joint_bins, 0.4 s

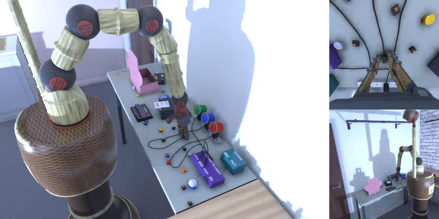R joints 12 35 49 81 19 5 -27, 571 -108 24, 17 -1 -99, 6 100 0, 25. Torso joints 412. Base. Camera -27 -862 992, 40 66 -63, 86 -52 1

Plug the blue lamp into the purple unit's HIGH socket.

128 129 127 129 128 128 130 0 128 128 128 128
